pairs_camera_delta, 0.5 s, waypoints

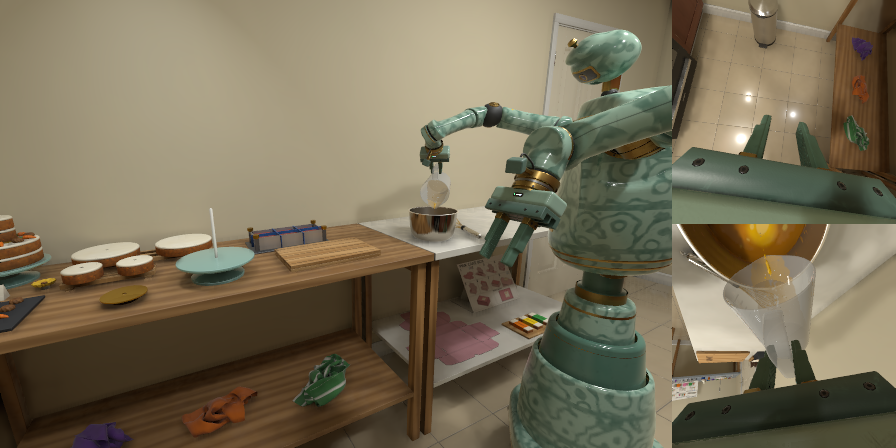R 428 -228 1331, 32 54 78, -91 -7 42, 22. L 284 54 550, -46 89 1, -36 -20 91, 36. Base. Camera 1222, -3 -97 -22

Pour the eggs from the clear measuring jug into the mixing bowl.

R: position x=+49 y=-16 z=+111 rotation rx=-31.5 ry=-2.7 rz=+14.3 grip=-22 | L: position x=+0 y=+0 z=+0 | base forward=+0 left=+0 turn_left=+0.0
